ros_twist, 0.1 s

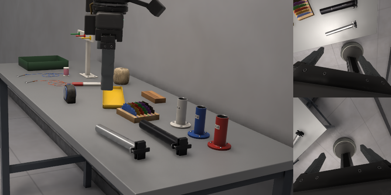R 455 -45 299, 0 0 -100, 0 -100 0, 110. L 429 345 310, 0 0 -100, 0 -100 0, 110. Base. Camera 468 -859 478, 7 96 -26, 100 -6 6

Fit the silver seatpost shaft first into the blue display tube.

right_twist: {linear: {x: 0.000, y: 0.000, z: 0.000}, angular: {x: 0.00, y: 0.00, z: 0.00}}
right_gripper: {position: 0.110}
left_twist: {linear: {x: 0.000, y: 0.000, z: 0.000}, angular: {x: 0.00, y: 0.00, z: 0.00}}
left_gripper: {position: 0.110}
cmd_vel: {linear: {x: 0.065, y: -0.001}, angular: {z: -0.54}}
